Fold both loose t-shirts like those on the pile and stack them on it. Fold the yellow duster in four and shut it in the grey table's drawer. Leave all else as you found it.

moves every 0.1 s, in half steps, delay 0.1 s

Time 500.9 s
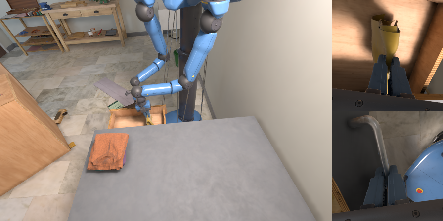C548 R429733468502592460494540592010e484656542 L452714431515599498599485506010e519655452

L477516499503500500500
L477516499
L477516499501500501500
L477516499
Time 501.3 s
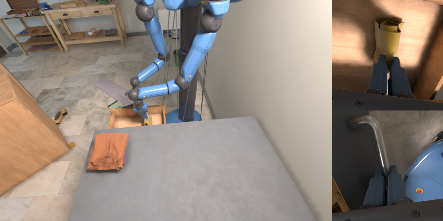C548 R429733468502592460494540592010e484656542 L446717431516599500599484505010e514652451

L477516499501500501500
L477516499
L479518500
L480518499500500503500
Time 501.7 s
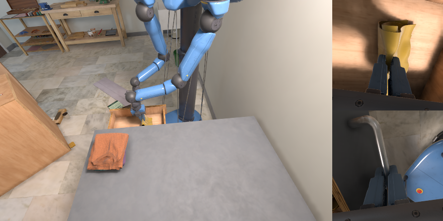C548 R429733468502592460494540592010e484656542 L441721430516599501599484505010e508650450

L480518499
L480520499
L480520499500500503500
L483522499
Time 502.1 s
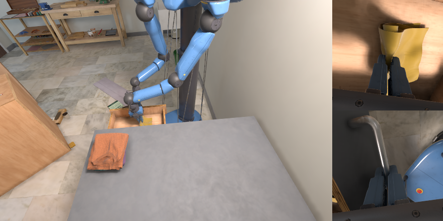C548 R429733468502592460494540592010e484656542 L437726430515599501599485505010e503646448

L486522499
L486524499501500501500
L486524499500500503500
L489518499500500503500
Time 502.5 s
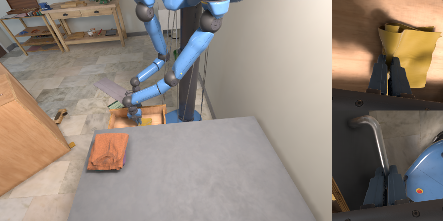C548 R429733468502592460494540592010e484656542 L433731430513599501599487505010e497642447

L494512500
L497506500
hold
hold
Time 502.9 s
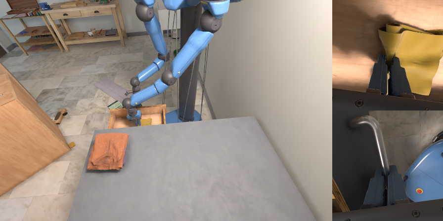C548 R429733468502592460494540592010e484656542 L432734430512599501599488505010e495641447

L496500498500500503510
L493500498500500506516
L492500500500500506500
L492500500500500506524
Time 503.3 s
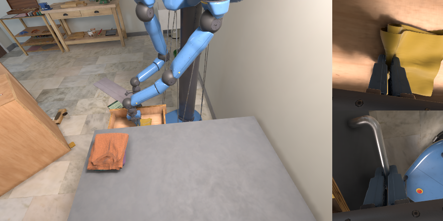C548 R429733468502592460494540592010e484656542 L431734430509600501599491505010e496641447

L492500500500500506500
L493500498500500506517
L492500500500500506500
L492500500500500506500
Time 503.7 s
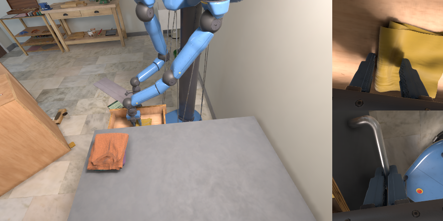C548 R429733468502592460494540592010e484656542 L429734430505600500600495505042e496642447

hold
hold
hold
L494488500500500503500
L492476500498500504500
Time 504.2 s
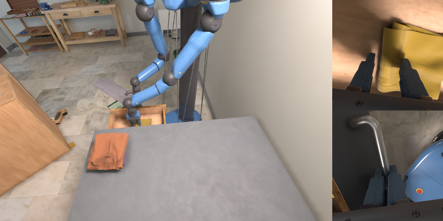C548 R429733468502592460494540592010e484656542 L428734430503600500600497505042e497643447

L492462500500500506500
L494452500500500506500
L500448500497500505500
L510448502496500504500
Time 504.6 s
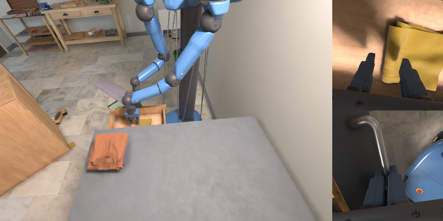C548 R429733468502592460494540592010e484656542 L426725430499600499600501505042e503647449

L514448501497500503500
L518450500497500503500
L523452498494500503500
L526456499493500501500
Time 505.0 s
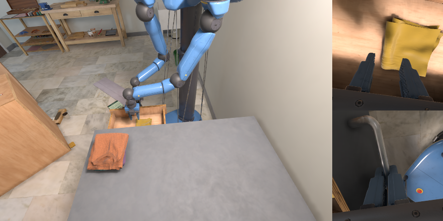C548 R429733468502592460494540592010e484656542 L430713430496600496600504505042e511651451

L528458499492500500500
L533460498492500500500
L537462496492500500500
L540466496492500500500
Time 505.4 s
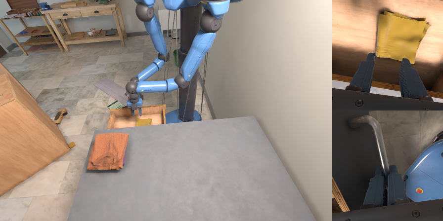C548 R429733468503592460494540592010e484656542 L437703429495599489600505505042e518654453

L536472498
L527480497497500500500
L514492498
hold
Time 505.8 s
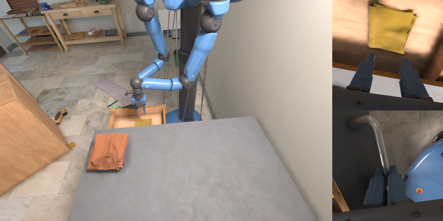C548 R429733468503592460494540592010e484656542 L443698429495599486600506505042e523656454

L500500500
hold
L501498499
R507506499 L509496495
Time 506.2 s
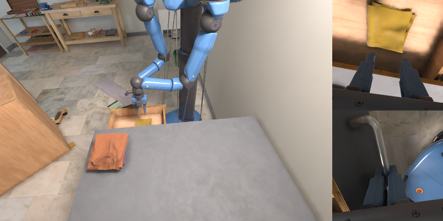C548 R429733468503592460494540592010e484656542 L443698429495599486600505505042e522656454

R506506497 L517492492497500500500
R507506493 L528488486
R506506489499508496500 L534484481497500500500
R506506486 L538486479497500500500
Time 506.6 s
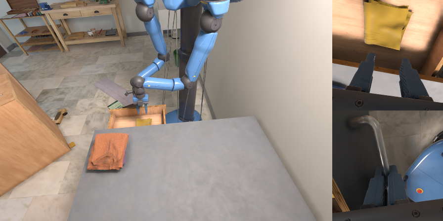C548 R429733467503592460494540592010e483656542 L448696427495599485600506504042e527657454

R508506485497508494500 L538486479497500500500
R507504483 L538486479496500498500
R508504482499508496500 L536486481
R507504481499508496500 L538486482497500500500
